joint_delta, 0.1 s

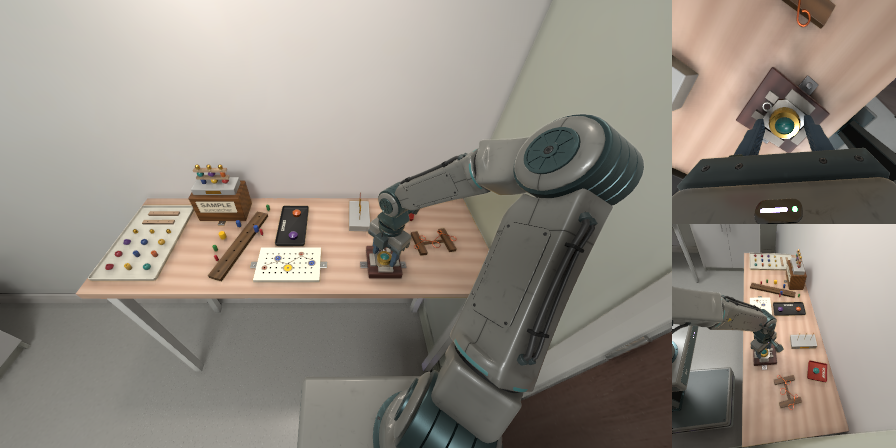R joints 38 40 49 118 -45 43 -94, 501 2 48, 1 0 -100, -73 -68 0, 56. Torso joints 532. Head 0 46. Camera 4 150 695, 70 0 -72, 0 -100 0

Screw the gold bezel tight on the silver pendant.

R540533559500446533305500 E499500
